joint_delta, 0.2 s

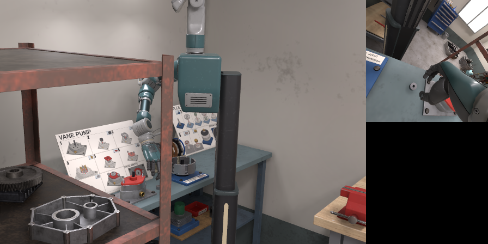R joints 68 49 -125 124 78 -33 -57, 206 -69 69, 1 -1 -100, -57 82 -1, 36, tips 15 21 124, 24 72 126, 6 72 125, -10 40 66, -21 39 59. Torso joints 899. Base. Camera 49 1605 706, 3 -97 -23, -100 -3 3

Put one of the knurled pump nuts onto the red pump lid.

R473484502467525482409499t500499500i500500500m500501500r500500499l500500500 B500500500
